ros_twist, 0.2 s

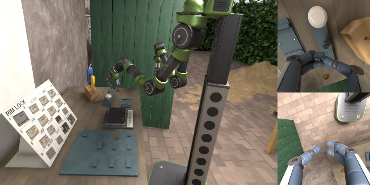R 325 -469 182, -1 0 -100, -8 100 0, 16, tips 0 -17 146, 12 16 147, -12 16 146. L 616 -99 95, 14 -2 -99, 99 -8 14, 0, tips 0 6 128, 12 -5 130, -12 -5 130. Base. Camera 65 1178 616, 23 -90 -37, -96 -27 6

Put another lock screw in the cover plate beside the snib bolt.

right_twist: {linear: {x: 0.000, y: 0.000, z: 0.000}, angular: {x: 0.00, y: 0.00, z: 0.00}}
right_gripper: {position: 0.016}
right_thumb: {thumb_x: 0.000, thumb_y: 0.000, thumb_z: 0.000}
right_index: {index_x: 0.000, index_y: 0.000, index_z: 0.000}
right_middle: {middle_x: 0.000, middle_y: 0.000, middle_z: 0.000}
left_twist: {linear: {x: -0.131, y: 0.175, z: -0.003}, angular: {x: 0.02, y: 0.02, z: 0.39}}
left_gripper: {position: 0.000}
left_thumb: {thumb_x: 0.000, thumb_y: 0.000, thumb_z: 0.000}
left_index: {index_x: 0.000, index_y: 0.000, index_z: 0.000}
left_middle: {middle_x: 0.000, middle_y: 0.000, middle_z: 0.000}
cmd_vel: {linear: {x: 0.000, y: 0.000}, angular: {z: 0.00}}
